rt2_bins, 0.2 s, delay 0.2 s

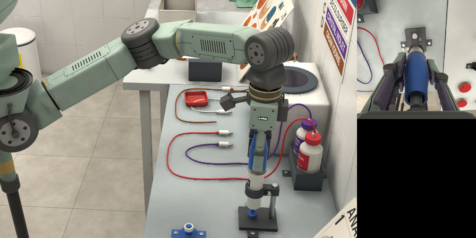R 795 -47 178, 0 0 -100, 0 -100 0, 36. Base. Camera 769 -941 824, -13 84 -53, 99 16 0

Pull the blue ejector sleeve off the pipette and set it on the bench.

0 128 128 130 128 128 128 209 128 128 128
